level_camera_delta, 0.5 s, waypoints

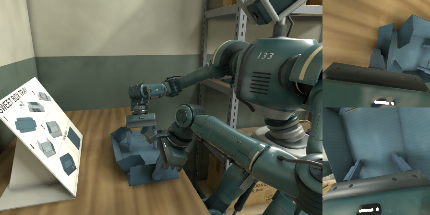R -69 394 808, 9 92 -37, -97 0 -25, 85. L -11 379 594, -41 90 14, -19 -24 95, 0. Base. Camera 410, 0 29 96, 100 0 0

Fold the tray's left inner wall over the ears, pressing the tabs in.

R501513501501500501499 L494467511506503502530 B500500500
